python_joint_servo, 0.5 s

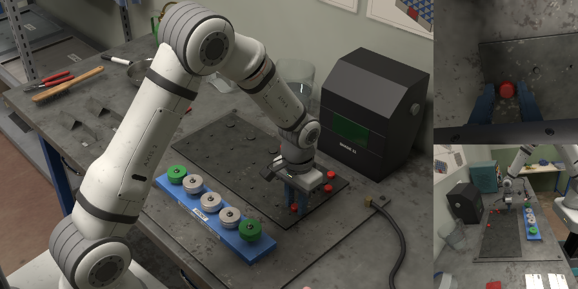R joints 9 33 113 0 34 -3, 541 -80 933, 0 0 -100, 11 99 0, 28. Torso joints 559. Base. Camera -208 -612 1823, 55 57 -61, 69 -72 -5
arm.servo_j([0.165, 0.580, 1.975, 0.000, 0.585, -0.054])
arm.gripper.move(0.028)
torso.move(0.559)
base.move(0.000, 0.000, 0.000)

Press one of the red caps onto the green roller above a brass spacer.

arm.servo_j([0.163, 0.574, 1.975, 0.000, 0.591, -0.052])
arm.gripper.move(0.000)
